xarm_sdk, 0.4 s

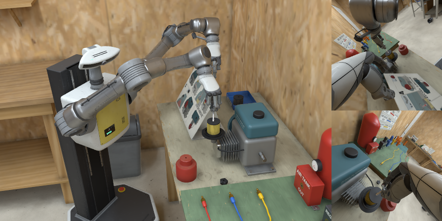R 581 147 280, 0 0 -100, 76 -65 0, 7, tips 16 37 134, 26 59 135, 7 59 135, -11 46 60. L 459 371 327, 0 0 -100, -56 83 0, 66, tips 12 -10 134, 25 -92 136, 7 -92 135, -11 -43 71. Base. Camera 1143 -1070 1045, -48 72 -50, 85 53 -5
right.set_servo_cartesian([580.6, 147.3, 280.1, 179.8, 0.2, 49.7])
right.set_gripper_position(54)
right.move_thumb(16.3, 36.6, 134.0)
right.move_index(25.7, 59.4, 135.2)
right.move_middle(6.9, 59.3, 135.0)
right.move_ring(-10.8, 46.4, 59.9)
left.set_servo_cartesian([459.3, 371.0, 327.3, 179.9, 0.0, -145.6])
left.set_gripper_position(539)
left.move_thumb(11.9, -9.8, 134.1)
left.move_index(25.4, -91.8, 135.7)
left.move_middle(7.1, -91.7, 135.5)
left.move_ring(-10.8, -43.5, 70.9)
base.move(0.0, 0.0, 0.0)

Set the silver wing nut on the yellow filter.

right.set_servo_cartesian([581.2, 147.1, 270.6, 179.8, 0.2, 49.7])
right.set_gripper_position(0)
right.move_thumb(10.3, 51.8, 128.9)
right.move_index(23.7, 50.5, 131.5)
right.move_middle(6.7, 52.7, 131.9)
right.move_ring(-10.7, 46.2, 60.1)
left.set_servo_cartesian([459.5, 371.5, 328.2, 179.9, 0.0, -145.6])
left.set_gripper_position(540)
left.move_thumb(11.6, -9.3, 133.6)
left.move_index(25.5, -92.0, 135.7)
left.move_middle(7.1, -92.1, 135.5)
left.move_ring(-10.9, -43.8, 70.6)
base.move(-0.1, -0.1, 0.0)
